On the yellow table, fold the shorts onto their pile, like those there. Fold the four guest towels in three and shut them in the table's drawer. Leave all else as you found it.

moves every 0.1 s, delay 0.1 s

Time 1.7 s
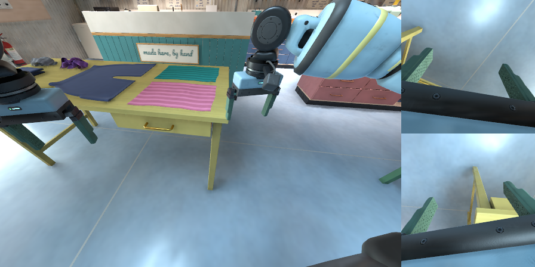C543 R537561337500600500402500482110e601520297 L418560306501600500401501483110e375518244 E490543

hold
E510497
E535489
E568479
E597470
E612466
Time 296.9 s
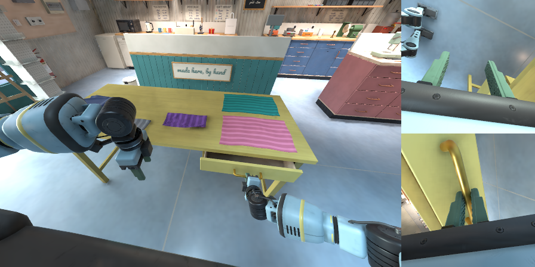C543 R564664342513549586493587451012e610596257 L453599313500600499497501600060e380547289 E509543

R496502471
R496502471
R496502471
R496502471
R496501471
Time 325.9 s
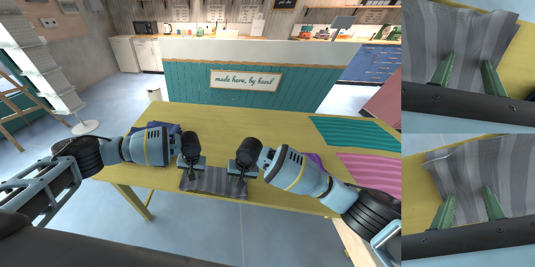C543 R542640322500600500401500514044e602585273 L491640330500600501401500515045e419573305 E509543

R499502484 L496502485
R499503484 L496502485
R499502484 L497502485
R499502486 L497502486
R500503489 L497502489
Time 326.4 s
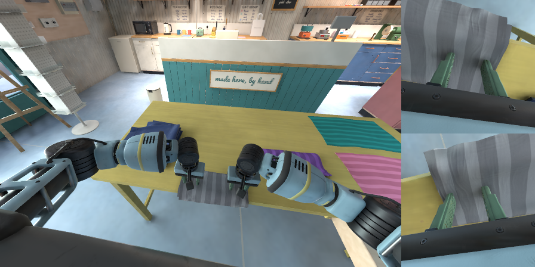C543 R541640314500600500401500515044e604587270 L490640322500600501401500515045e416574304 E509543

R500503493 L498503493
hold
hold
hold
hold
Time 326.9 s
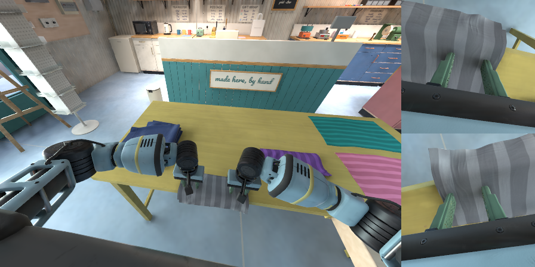C543 R540640312500600500401500515044e605587270 L489640319500600501401500515045e415574304 E509543

hold
hold
hold
hold
hold
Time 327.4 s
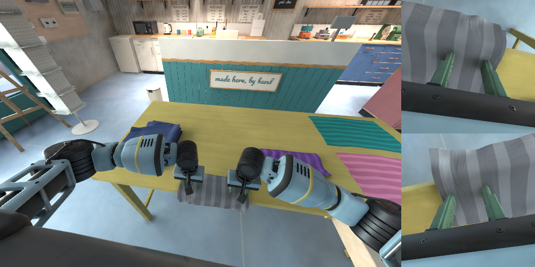C542 R540640312500600500401500515044e605587270 L489640319500600501401500515045e415574304 E509543

hold
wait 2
R501493499 L499493499499499500500
R502483499500500500516 L499483499499500500515
R502479500503496499500 L499479501503503500500
R501481500505492498500 L499481500506507501500
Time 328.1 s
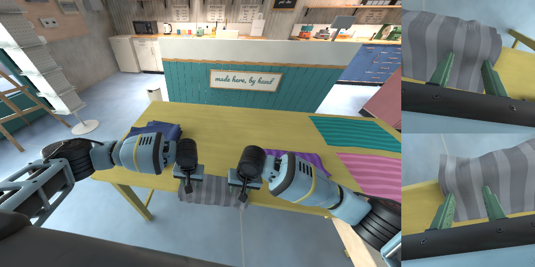C543 R541635311500600501401500514051e606585270 L489635319500600500401500516059e414571304 E509543

R502484497507489497500 L496484498508511501500
R502487495509487496500 L494487496509513500500
R502489492510487496500 L493489494510513501500
R502491491509487496500 L493491492510513501500
R503493490509486496500 L492492492510514501500e489491498
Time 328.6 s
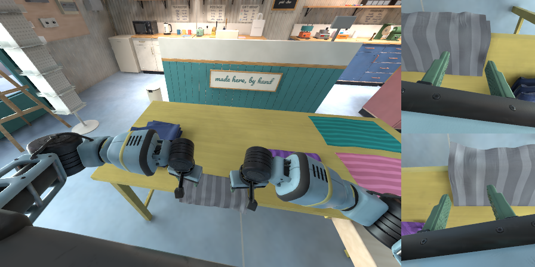C543 R542627309505598517401506492060e610581269 L487627317500599517407494536060e409567304 E509543

R503495489509487496520 L493494491510514501520e489492498
R503496489509487496500 L494496491510513501500e491496498
R502498490509487495500 L495498491510512501500e494499498
R502499490510489494500 L495499491511511503500e499499500
R501499490510490492500 L496499490512510505500
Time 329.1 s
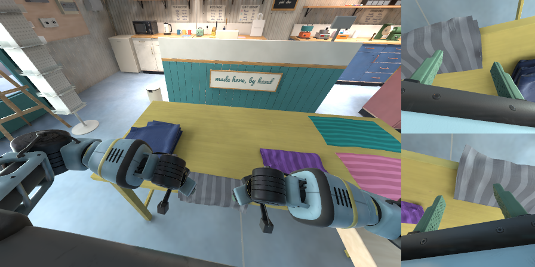C543 R543625303507593536407518469080e615580266 L483625312504593536419482556080e405564303 E509543

R500500489510490491500 L497500489512510506500
R500500488510491491500e496499503 L497500489512510506500
R499500487510491491500 L498500488512509505500
R498500487510490491500 L498500487513509505500
R497501487509490491500 L498501487513510505500
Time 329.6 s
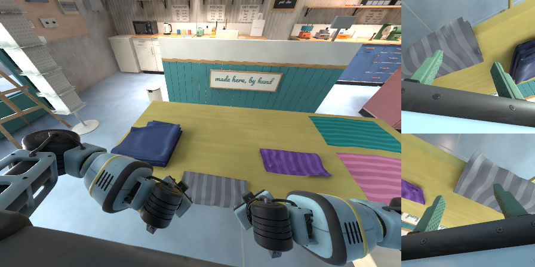C543 R543625297513582555418540459080e613581267 L481625306503583556434460563080e411567305 E509543

R497500487510491490500 L499500487512510506500
R497500488510491491500 L499500487512509506500
R497501489510490491500 L499500488512509505500
R497501490510490491500 L500500490512510505500
R498500492509491491500 L500501492512509505500
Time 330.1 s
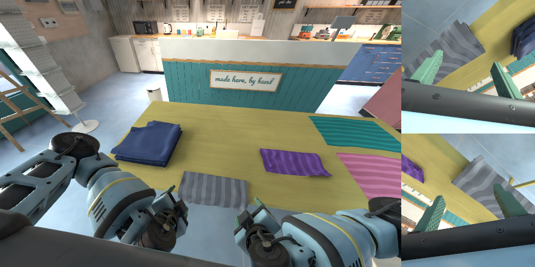C543 R541625290514568572436562455080e608584270 L481625299508568573451439562080e419571306 E509543

R499500496505495495500 L500501495507505503500e504513496
Le488522489
R499501500500500500500 Le480526484
L500500501e479526481
R500500500 Le481525480
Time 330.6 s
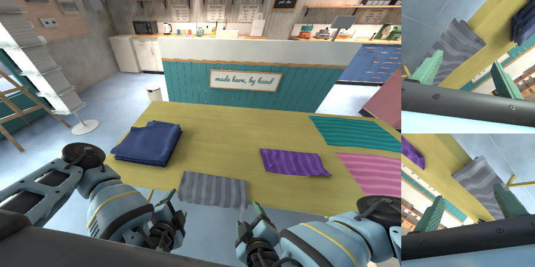C543 R541625288513562578443569455080e606584270 L481625297510562578458432560080e414582300 E509543

R501500500500500500500 Le483525478
L500500500501500500500e485524478
Le486524477
L499500500e487524476
Le489522475
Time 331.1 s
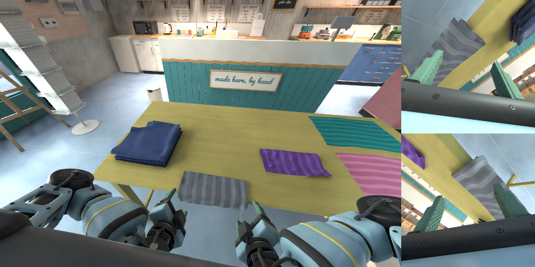C543 R541625288513562578443569455080e606584270 L481625297510562578458431560080e406595287 E509543

Le490521473
L500500501e492520473
Le494520472
Le495520471
L500499500e497519470
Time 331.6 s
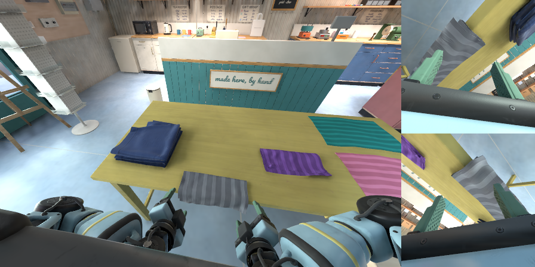C543 R541625288513562578443569455080e606584270 L481625297510562578459431560080e402606272 E509543

Le498518469
L500500500e500517468
Le502516467
L499500500501499500500e503515466
Le505514466
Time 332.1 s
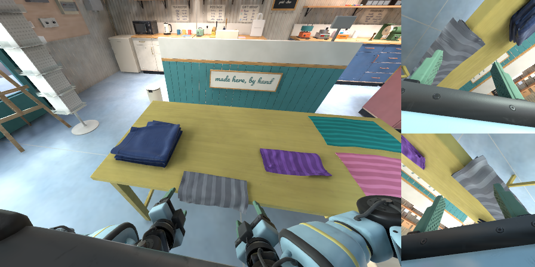C543 R541625288513562578443569455080e606584270 L481625297510562578459431560080e403616254 E509543

Le507514465
Le509512464
Le511511463
L499500501e513509462
R499501500501499499520e500505497 L499500500501500501520e511507465
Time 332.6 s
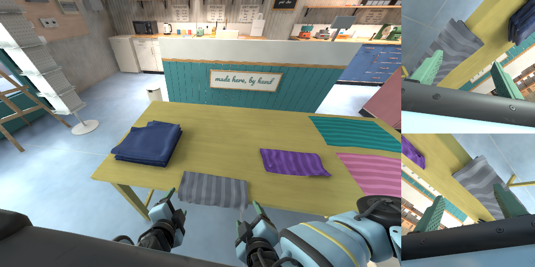C543 R541625288513562578443569455080e606584270 L481625297510562578458431560080e408622234 E509543

R498501498505497495500e503524479 L499500498506503503500e499500477
R499502496509495491500e503535469 L499502496511505506500
R501504495511495489500e501534467 L499504495514505507500
R500505496512496488500e498527473 L500505496515504507500
R500508496512497488500e495519481 L499508497515503508500
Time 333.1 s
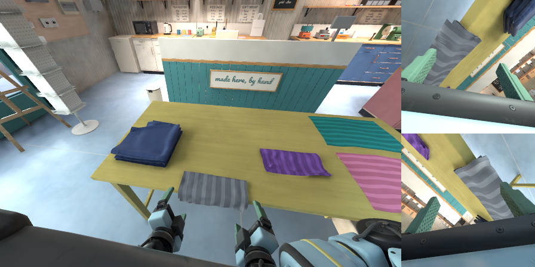C543 R541626287515549586456581462100e607599257 L481626296510549587469419549100e403620227 E509543

R499510496512497489500e495514487 L499510497514503508500
R499513497512497489500e495513487 L500513496514503508500
R499514497511496488500e496513486 L500515496514503508500
R499515497511496488500e497513485 L500516497514503507500
R499517497512497488500e496513483 L500517497515503508500
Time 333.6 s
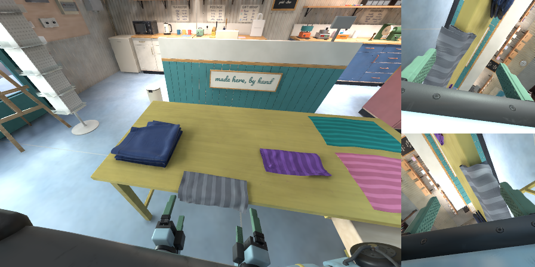C543 R541633285518525595479595479100e604606249 L480633294510525596485405526100e399618225 E509543

R499518498512497488500e495512483 L500518498515503508500
R500518498510497489500e496510484 L500517499513503507500
R500515499508497491500e497509488 L501515499511503506500
R499511500506498494500e497506492 L501510499508502504500
L500505499503501502500
